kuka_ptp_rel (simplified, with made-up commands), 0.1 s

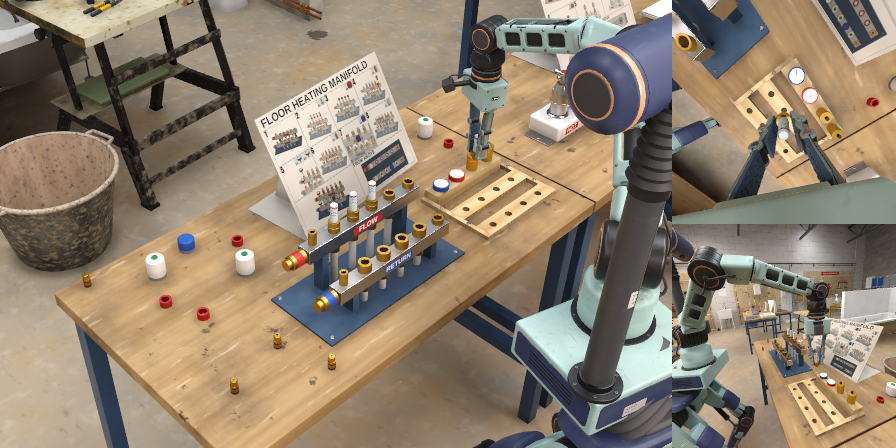R joints 42 48 56 81 -40 72 -68, 589 -87 163, 0 0 -100, 100 -8 0, 24. Torso joints 323. Base. Camera -743 958 1253, 70 -36 -62, -46 -89 0

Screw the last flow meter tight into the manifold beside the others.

PTP_REL {A1 0.03, A2 0.33, A3 3.06, A4 1.28, A5 -1.74, A6 0.88, A7 -8.69}
GRIP(0.8)
